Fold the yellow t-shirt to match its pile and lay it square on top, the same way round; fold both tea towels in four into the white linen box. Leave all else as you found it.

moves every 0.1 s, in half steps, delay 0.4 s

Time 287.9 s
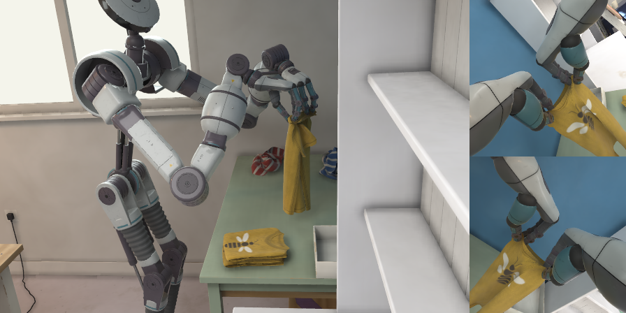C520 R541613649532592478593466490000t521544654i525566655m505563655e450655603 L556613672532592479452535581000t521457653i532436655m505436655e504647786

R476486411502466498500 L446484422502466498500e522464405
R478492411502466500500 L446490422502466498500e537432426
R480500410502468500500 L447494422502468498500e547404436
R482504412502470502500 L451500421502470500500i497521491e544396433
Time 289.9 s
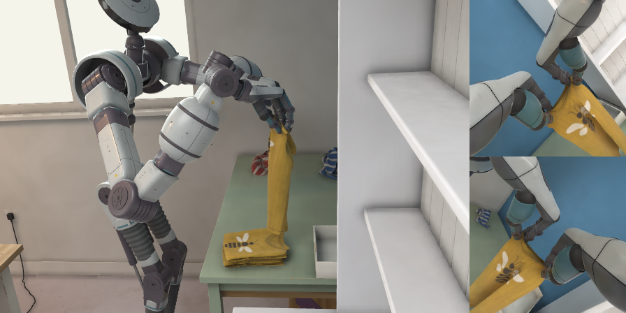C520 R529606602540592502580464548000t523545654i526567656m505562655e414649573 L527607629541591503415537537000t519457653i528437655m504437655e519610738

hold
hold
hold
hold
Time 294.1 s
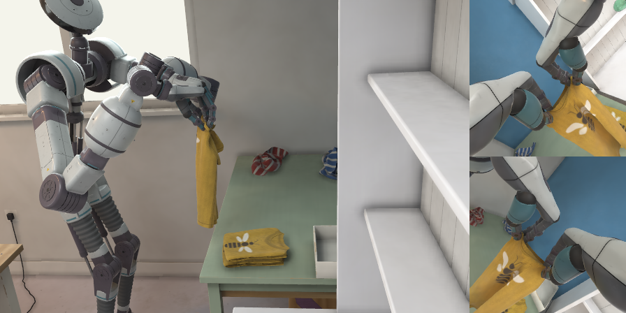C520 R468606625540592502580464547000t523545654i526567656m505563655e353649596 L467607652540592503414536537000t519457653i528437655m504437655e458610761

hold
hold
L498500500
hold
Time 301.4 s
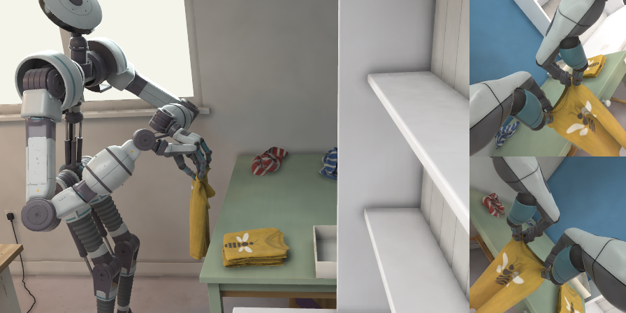C520 R452680680537593495589466531000t522545654i526567656m505563655e313683628 L455680707538593496422534553000t519457653i528437655m504437655e423657838

R522568499499500496500 L522568497497500497500e484512502
R530556497 L532556495
R536536496 L536538494
R532526495502500498500 L532526495500502498500
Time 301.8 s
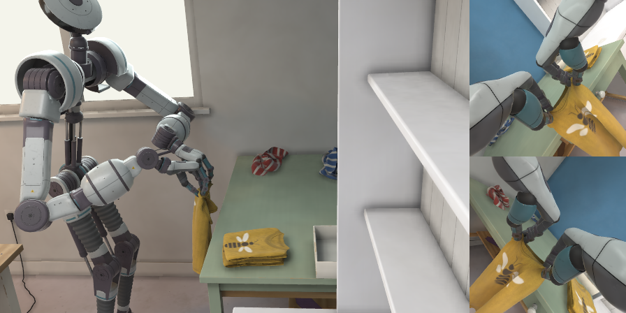C520 R453697680538592495588465531000t522545654i526567656m505563655e307685631 L457697707539592496423535553000t519457653i528437655m504437655e418661840

R518514498 L518514498
hold
hold
hold
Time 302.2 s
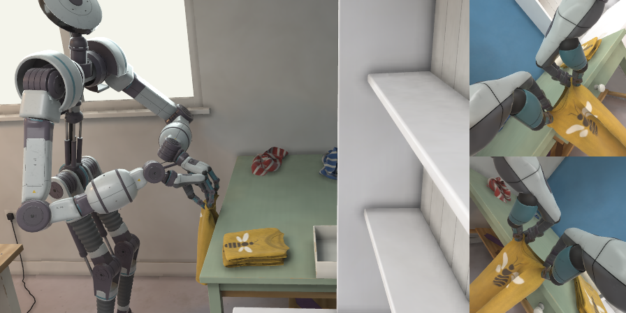C520 R460708679539592495588464531000t522545654i526567656m505563655e310686634 L463708706540592495423536552000t519457653i528437655m504437655e417662839

hold
hold
hold
R512502497 L512502499
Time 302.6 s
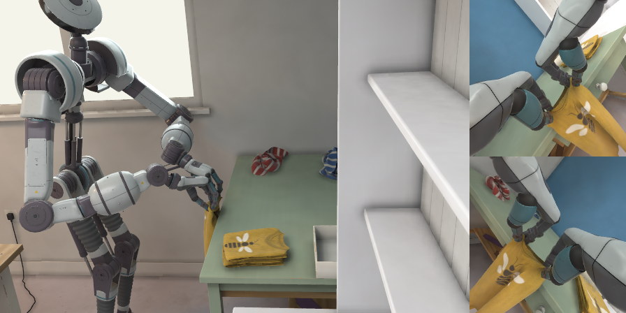C520 R461709679540591495588463531000t522545654i526567656m505563655e310686634 L464709706541591494424537553000t519457653i528437655m504437655e417662839

R524504497500500498500 L524506497500498498500
R536506496 L536508496
R540510495498502498500 L540508495e515494493
R544506494 L544504494500500498500e517490492
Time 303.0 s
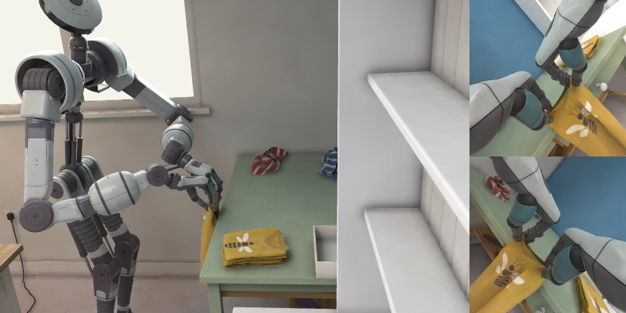C520 R461709679540591495588463531000t522545654i526567656m505563655e311686634 L464709706540591494424537553000t519457653i528437655m504437655e417662839

R542506495500500498500 L542506497e514492491
R543500492499500496500 L542504495499500496500e510494492
R541504493499500496500 L544504494499500496500e512494491
R544502494499500496500 L546502494499500496500
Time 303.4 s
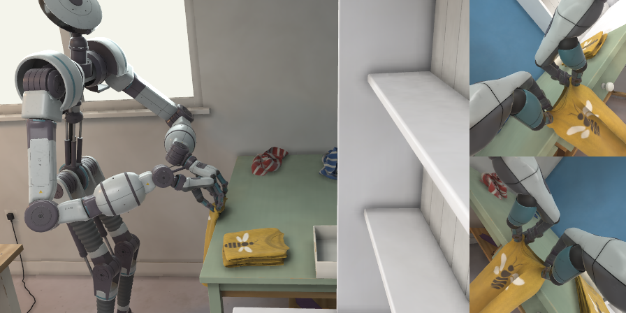C520 R469711678541591494587462531000t522545654i526567656m505563655e318687636 L472710705541591495424538552000t519457653i528437655m504437655e419661837

R544504494 L546502496
R546502496499500496500 L544502496500500498500
R544502494 L544500496499500496500
R544500494 L542502495m503512494e514492489
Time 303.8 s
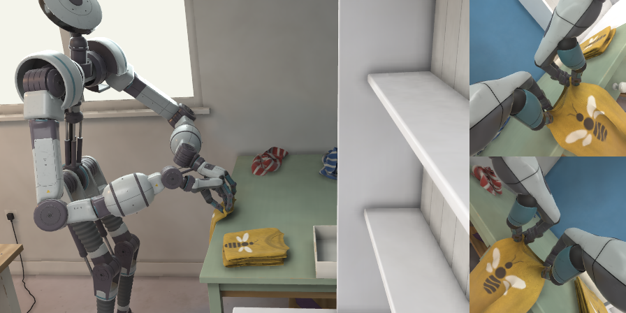C520 R478711676543590494587461531000t522545654i526567656m505563655e325687636 L481711703543590495424540552000t519457653i528437655m504437655e422660835

R544500494502500498500 L544502494e518490488
R546500494 L546500494e516490488
R544504494500500498500 L544504494e513494487
R546498494 L544500494500500498500e513492487
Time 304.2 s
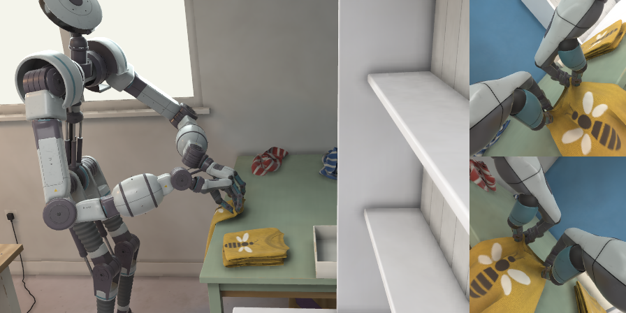C520 R487712675544589493586460532000t522545654i526567656m505563655e334687637 L491712702545589494425541552000t519457653i528437655m504437655e424659832

R544502494 L542502495
R544500494 L544500496
R544500494 L546500496
R544500494 L546500496500500498500
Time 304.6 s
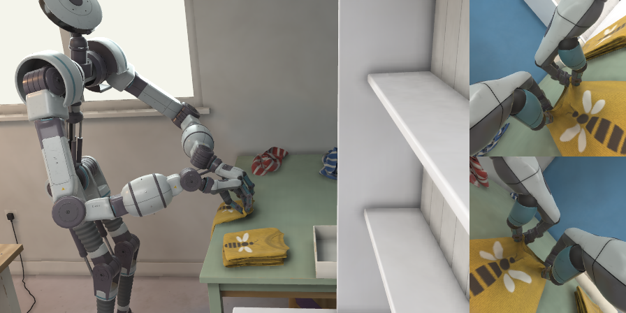C520 R497712674546589494585459531000t522545654i526567656m505563655e342686638 L500712701545589494425541552000t519457653i528437655m507436655e428657829

R544500494500500498500 L544500494e515490484
R540500495 L540500495e515490486
R536500494 L536498496e513490487
R530502495 L528502498
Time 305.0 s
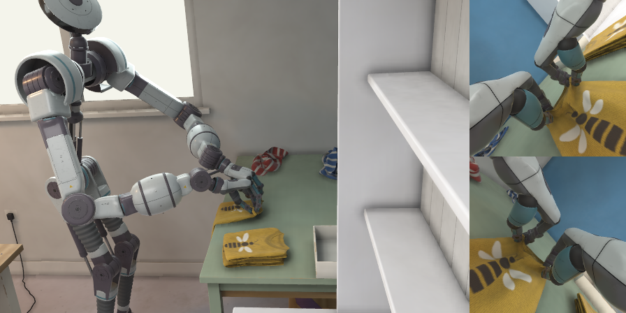C520 R506712673546589494585458531000t522545654i526567656m505563655e351684638 L510712700546589495425542552000t519457653i528437655m507436655e430656826

R522500497 L522498497
R512500499 L512498497
R504498499
hold
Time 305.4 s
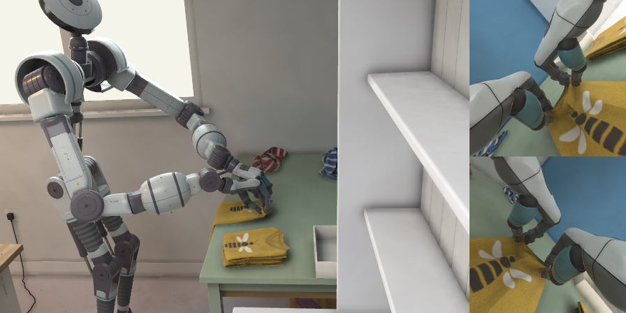C520 R514712672546588493585458532000t522545654i526567656m505563655e358681639 L518712699546589495425542552000t519457653i528437655m507436655e433654822

hold
hold
hold
hold
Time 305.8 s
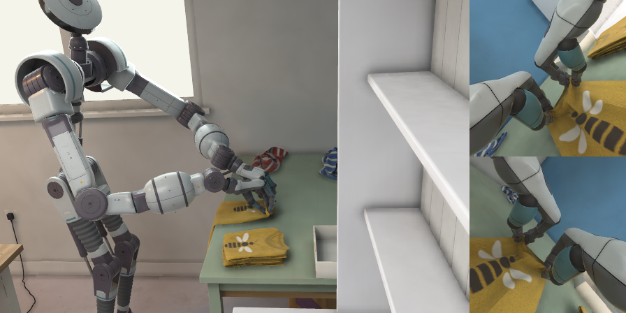C520 R517712671546588493585458531000t522545654i526567656m505563655e359681639 L520712699546588494426542552000t519457653i528437655m507436655e433654822

hold
hold
hold
hold
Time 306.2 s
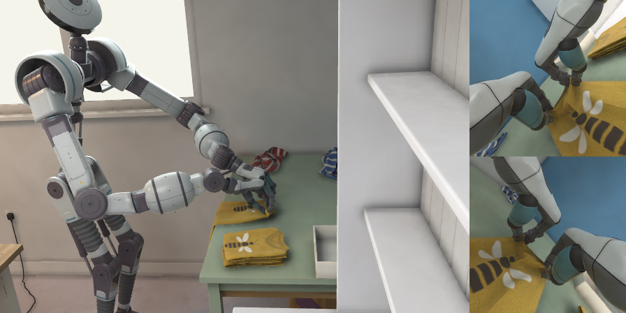C520 R517712671546588493585458531000t522545654i526567656m505563655e359681639 L520712699546588494426542552000t519457653i528437655m507436655e433654822

B502500500
B511502500
B526505500
R506504499500500500500 L506506501 B541507500
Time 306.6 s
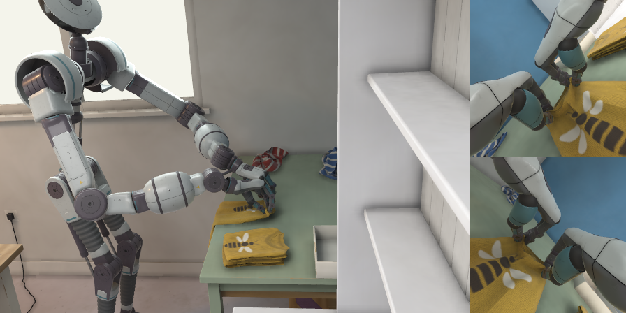C520 R516712671546588493585458531000t522545654i526567656m505563655e359681639 L520712699546588494426542552000t519457653i528437655m507436655e433654822

B552509500
B559510501
B560510501
B555509500
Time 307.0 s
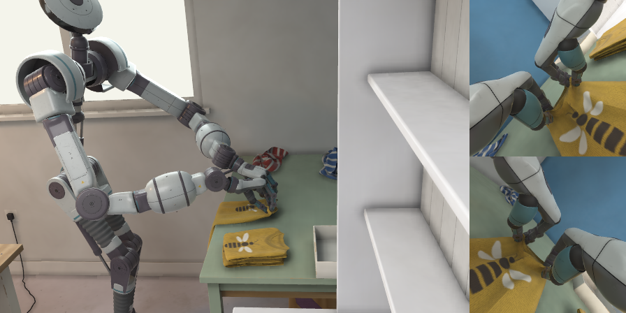C520 R522710671547588493585457531000t522545654i526567656m505563655e368681638 L525710698547588494426543552000t520457653i528437655m507436655e443654821

R496498501 B546508500
B535506500
B520504500
hold
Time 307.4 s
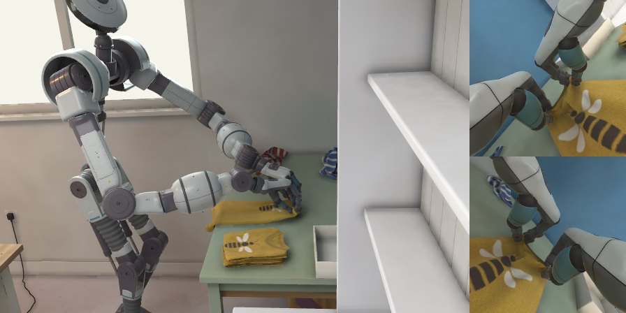C520 R549712669546588493585458532000t522545654i526567656m505563655e393681636 L552712696546588494425542552000t520457653i528437655m507436655e467654819

hold
hold
L498496500500500498500
hold
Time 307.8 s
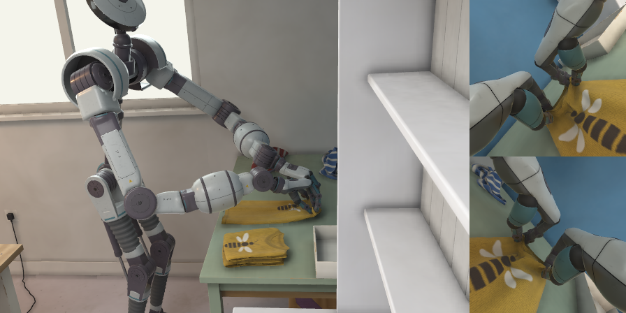C520 R562713668546589494585458532000t522545654i526567656m505563655e404681635 L566713695546589494425542552000t520457653i528437655m507436655e478654818

hold
hold
hold
hold
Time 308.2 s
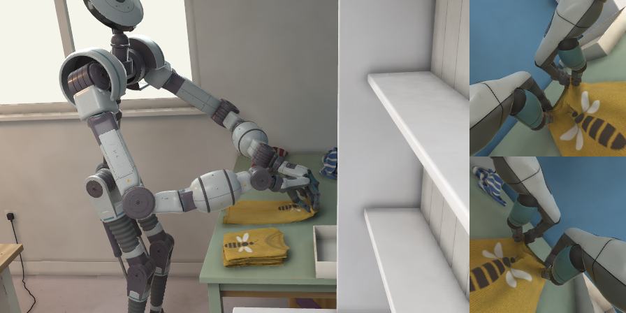C520 R560712668547588493585457532000t522545654i526567656m505563655e403681635 L563712695547588494426543552000t520457653i528437655m507436655e477654818

hold
hold
R512502510500496500500 L510502508500496500500
R525500519500490500500 L519500518500492500500
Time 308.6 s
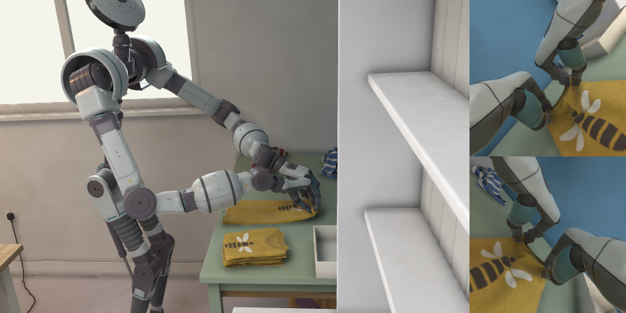C520 R560712668547588493585458532000t522545654i526567656m505563655e403681635 L564712695547588494426543552000t520457653i528437655m507436655e477654818

R535502529500486500500 L525502527500488500500
R540504534500484500500 L526504533500486500500
R540506540500482500500 L523506538500484500500
R540502542502482500500 L522502542500482500500e497500507
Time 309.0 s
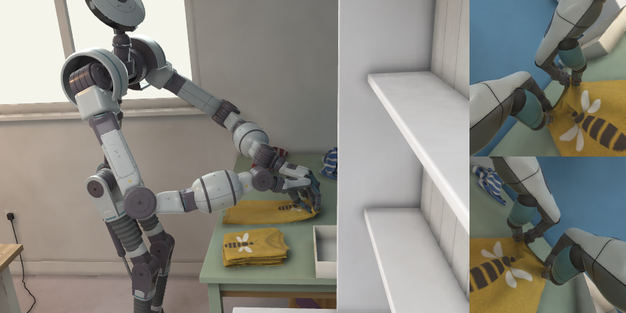C520 R562712669547588494584457533000t522545654i526567656m505563655e406679635 L565712696547588495425543550000t520457653i528437655m507436655e477655818

R537502547502480502500 L516502544500480500500
R534502550500478502500 L514502546502478500500
R531502548500478500500 L511504547502478502500
R529504549502478500500 L513502546500478500500
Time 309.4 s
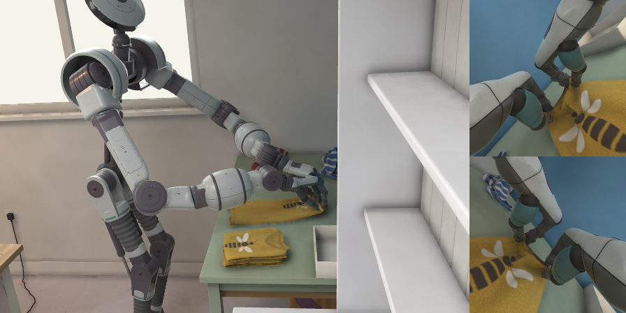C520 R571713677547588500580458543000t522545654i526567656m505563655e417673632 L570713704547588500420543542000t519457653i528437655m507436655e476655819

R529502549502478500500 L511502547500478500500e493504506
R528502551500478500500e557462518 L509504547502478500500e495502505
R526502553502478500500e549476534 L511502547502480498500e495504505
R526504553502478500500 L509506547502480498500e493506504
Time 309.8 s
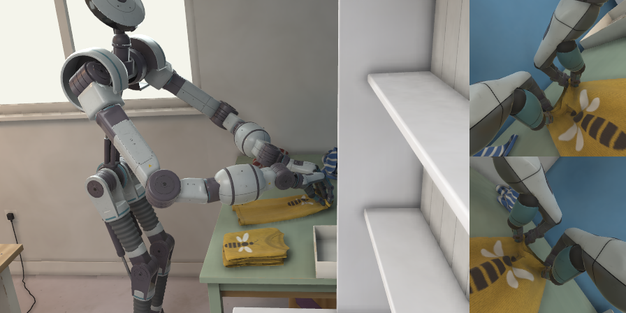C520 R578713687547588507573458554000t523545654i526567656m505563655e430663631 L573713714546588507414542529000t519457653i528437655m507436656e474657820

R526504553502480498500 L509506547503480497500
R526500553503480495500 L510502545503480495500
R524506554503482495500 L508506545503482495500
R524506552501482496500 L506508546503482495500
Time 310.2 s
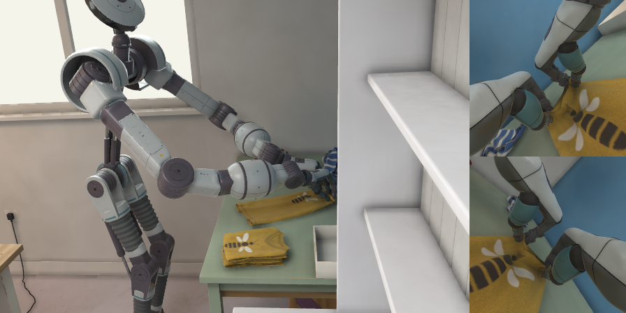C520 R584714698545588514563457564000t523546654i526567656m505562655e441657637 L575714724545588514411543516000t519457653i528437655m507436656e472658822

R523504548501484496500 L507504541503482495500
R519504541501486496500 L506504536503484495500e500500500
R514506534500490498500 L505504530503488497500
R512502524500492498500 L503504522502492498500
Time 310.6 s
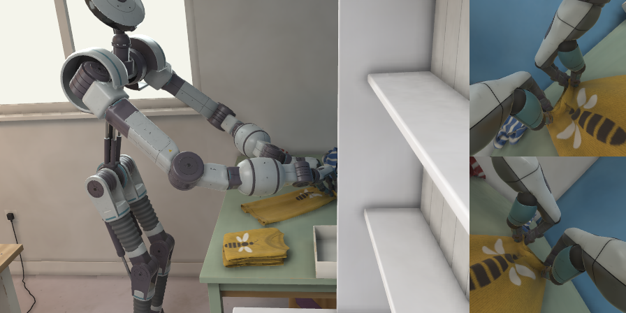C520 R589715710545586523552454572000t523546654i526567656m505562655e448657651 L577715734545587521411545505000t519457653i528437655m507436656e470659823

R505500515 L503502512502494500500
R501502504
L500498500
L500498500500500500500
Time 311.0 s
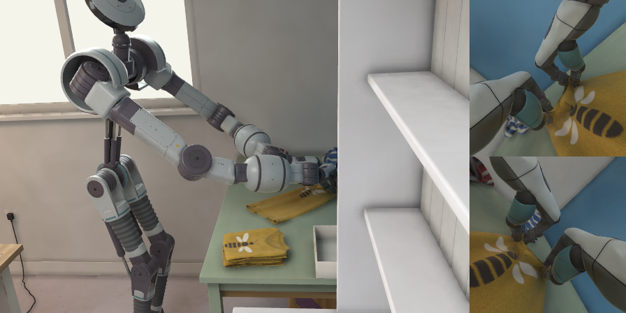C520 R593716718545585527544452576000t524546654i526567656m505562655e454654662 L579716741545585527412548496000t519457653i528437655m507436656e470660823

hold
hold
hold
Le492508500
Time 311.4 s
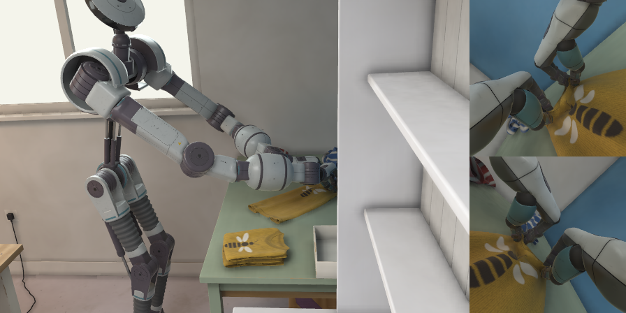C520 R593716719545585528543452577000t524546654i526567656m505562655e454653662 L579716742545585529412548495000t518457653i528437655m507436656e470660822

Le474528492
Le457546483
Le452554476
Le449554473
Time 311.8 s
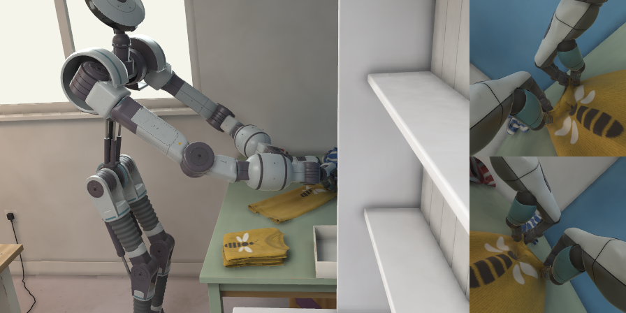C520 R593716719545585528543452577000t524546654i526567656m505562655e454653662 L579716742545585528412548495000t518457653i528437655m507436656e470660822

L500500500e447552467
Le447548463
L500500502e445548457
Le444546453
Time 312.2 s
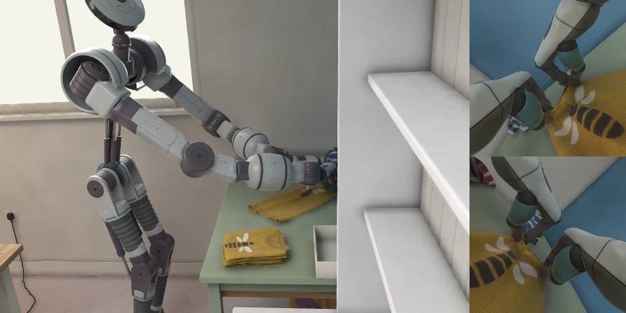C520 R593716719545585528543452577000t524546654i526567656m505562655e454654662 L579716742544585528412547495000t518457653i528437655m507436656e460670818

Le445544449
Li500522490e446540444
L498502500e448538440
L498502502e452532441
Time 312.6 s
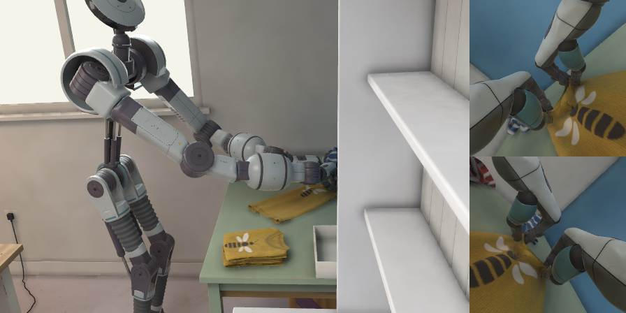C520 R593716719545585528543452577000t524546654i526567656m505562655e454654662 L579716742544585528412547495000t518457653i528437655m507436656e449680809

L500500502e468518460
hold
hold
hold
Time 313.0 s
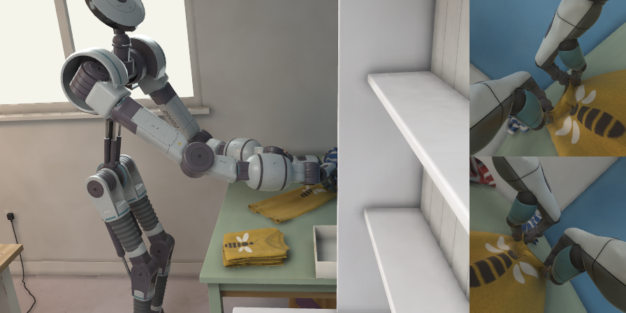C520 R593716719545585528543452576000t524546654i526567656m505562655e454654662 L579716742544585528412547495000t519457653i531438655m507436656e439688798

hold
hold
R502498502500498500500t502532487 L500498502i497520490
R505498503t500522491i503484493m501496496 L503498503t504477492i498511495m499505496
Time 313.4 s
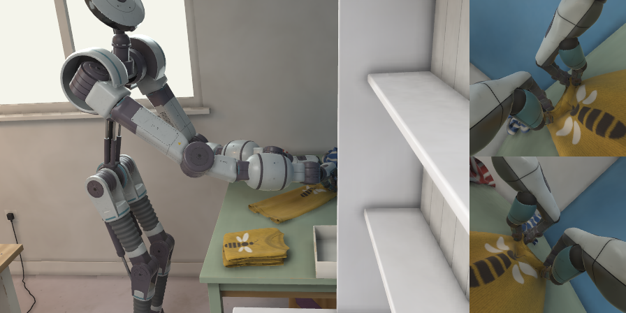C520 R593716719545585528543452576000t524546654i526567656m505562655e454654662 L579716742545585528412548495000t520457653i531438655m507436656e438688795

R507496505t499502497i503505499m500512499 L505496505t502496498i499492500m499490499
R505498503t498488500i503508498m501519500 L505496503t502509500i498480500m499482499
R504496501t497484501i502515499m501518500 L505496503t502513501i499480500m500482500
R504494501t497483501i501515499m501512500 L504496501t501514501i499484500m500488500
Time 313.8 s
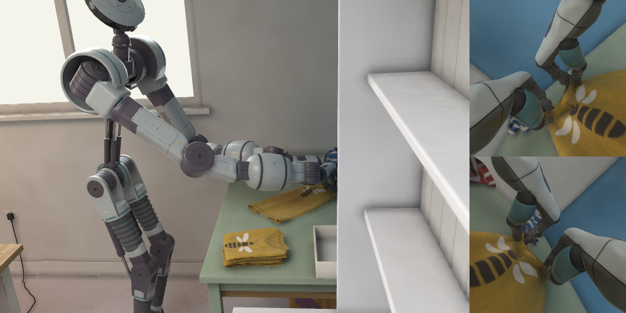C520 R593716720544585528543452577000t524546654i526567656m505562655e455653663 L579716742545585528412548495000t520457653i532438655m507436656e438688796

R505494503t499494500i500509500m500504499 L504496501t500506500i500494500m500496500
R505496503i500502500m500501500 L505496503t500501500i500499500
R505498503 L505496503i500501500m500501500
R505498503t500501500 L505496503i500501500
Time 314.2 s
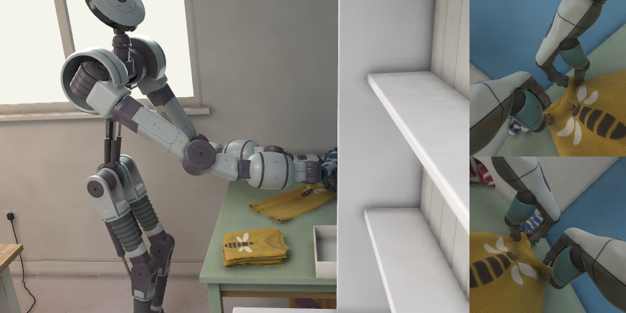C520 R594715720544585528542452577025t522535653i530579654m506582655e456652664 L580715743545585528412548495027t522465653i530418655m506417655e438688796

hold
Ri500499500
hold
hold
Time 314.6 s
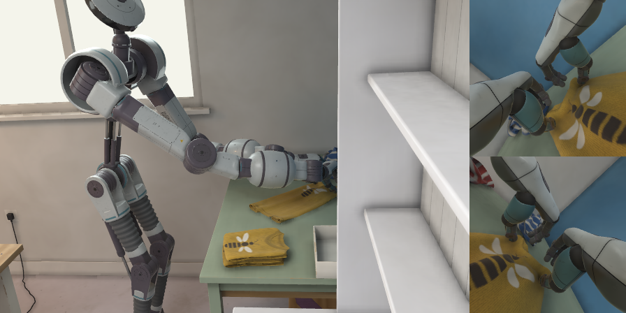C520 R595714721544585528542452577032t521531653i530584654m506584655e457651665 L581714744545585528412548495032t522468653i530416655m506416655e439688796

R502478502497506507500t500496500i500504500m500504500 L505482503495502507500t500503500i500497500m500497500
R502456502497510513500t500493500i500508500m500507500 L507462505493506516500t500507500i500494500m500493500
R502434502494512518500e512464444 L512442508489508523500t500507500i500493500
R498438502493514524500e521450446 L510446508488510527500i500496500
R501446504494516526500e526446461 L510452510488512529500
